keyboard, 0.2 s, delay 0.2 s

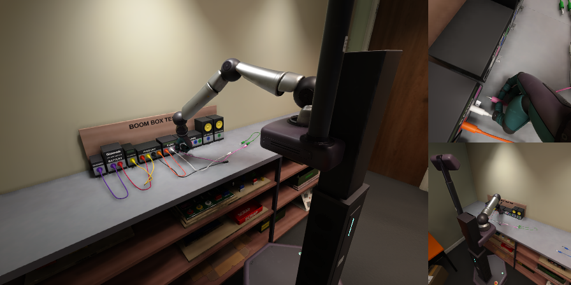R -222 485 1048, -55 83 1, 72 47 51, 0, tips 18 36 106, 19 55 109, 7 45 62, -10 44 55, -22 42 50. Base. Camera 515, -1 38 92, 100 3 0

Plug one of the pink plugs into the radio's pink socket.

-
